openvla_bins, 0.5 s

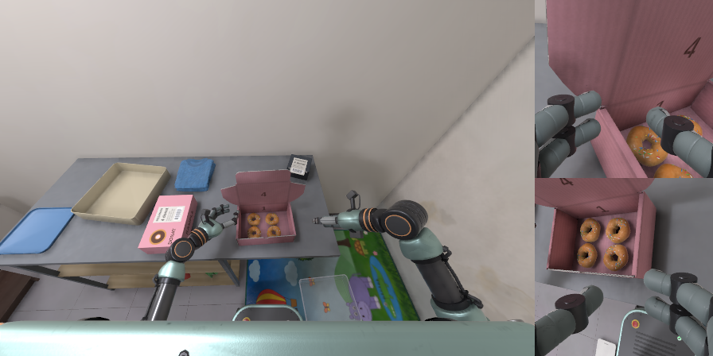R 180 142 585, -51 22 83, 86 13 49, 30, tips 0 -24 145, 12 23 147, -12 23 147. L -146 134 719, 50 -38 78, 87 22 -45, 34, tips 0 26 146, 12 -25 147, -12 -25 146. Base. Head 0 50. Camera 767, 1 -64 -77

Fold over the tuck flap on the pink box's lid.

110 37 155 197 81 31 61 128 128 128 128 128 128 128 128 128 131 135 132 129 124 123 57 128 126 128 128 130 128 128 130 128 128 128 128 128 128
